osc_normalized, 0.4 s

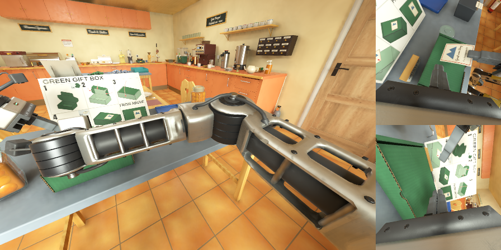R 507 200 966, 88 29 -37, 35 12 93, 0. L 554 296 973, 32 -59 -74, -88 -47 0, 0. Base. Head -12 29. Camera 129 -19 1181, 85 -19 -49, -21 -98 0

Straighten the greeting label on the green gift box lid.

[0.013, -0.002, -0.167, 0.000, 0.000, 0.000, 0.99, 0.017, -0.036, -0.027, 0.000, 0.000, 0.000, 1.00, 0.000, 0.000, 0.000, 0.000, 0.000]
